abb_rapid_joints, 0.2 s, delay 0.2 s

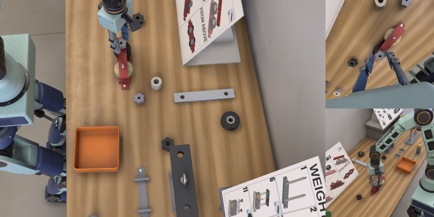R joints -8 16 16 127 -7 38 65, 374 141 76, 1 0 -100, -58 -81 0, 43. Torso joints 375. Base. Camera 426 -569 1183, 5 39 -92, 100 -10 1
MoveAbsJ [-7.5,15.5,16.4,126.6,-7.3,38.4,64.7], vmax, fine, tool0;
g_MoveTo 42.9;
Set_torso [374.9];
Set_base [0.0,0.0,0.0];

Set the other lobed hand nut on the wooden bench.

MoveAbsJ [-13.5,15.2,9.9,126.6,-4.7,38.1,109.6], vmax, fine, tool0;
Set_base [0.0,0.1,0.0];
